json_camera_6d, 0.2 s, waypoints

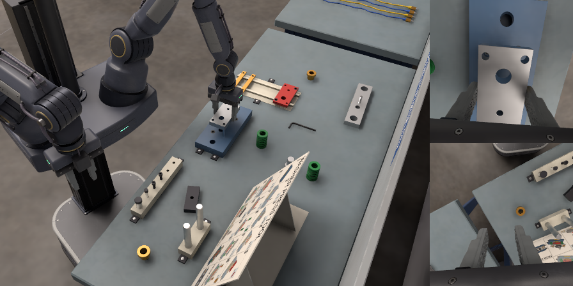R -305 84 1031, 0 67 74, 77 -48 43, 35. L 35 -102 1559, 0 68 74, -88 -35 32, 60. Base. Camera 1165, 0 -68 -74
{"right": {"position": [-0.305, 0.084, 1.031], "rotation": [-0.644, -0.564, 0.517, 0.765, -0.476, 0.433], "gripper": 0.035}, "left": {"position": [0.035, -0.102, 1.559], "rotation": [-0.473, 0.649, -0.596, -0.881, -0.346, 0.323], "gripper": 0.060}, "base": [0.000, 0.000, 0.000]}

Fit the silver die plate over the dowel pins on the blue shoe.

{"right": {"position": [-0.305, 0.085, 1.031], "rotation": [-0.644, -0.564, 0.517, 0.765, -0.476, 0.433], "gripper": 0.035}, "left": {"position": [0.035, -0.099, 1.562], "rotation": [-0.472, 0.649, -0.597, -0.881, -0.346, 0.321], "gripper": 0.050}, "base": [0.000, 0.000, 0.000]}
